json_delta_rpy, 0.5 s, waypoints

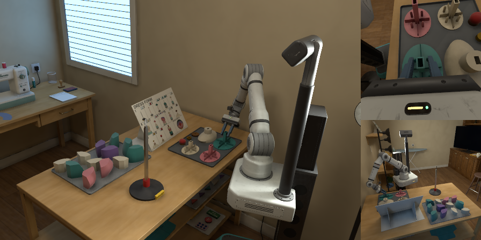R 284 -376 75, 21 67 -71, 95 -30 0, 33. Base. Camera 46 1396 977, 26 -87 -42, -95 -30 4

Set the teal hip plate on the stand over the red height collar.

{"arm": {"position": {"x": 0.0, "y": 0.0, "z": -0.1}, "grip": 0.19}}
